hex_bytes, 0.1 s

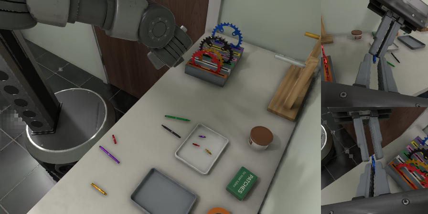R 13 455 576, 1 68 73, 82 -42 38, 5. L 1 461 607, 48 18 -86, -87 14 -46, 13. Camera 594, -2 78 63, 100 3 0

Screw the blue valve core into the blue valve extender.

800800800800800800FFF8007FD8057F780751AE19
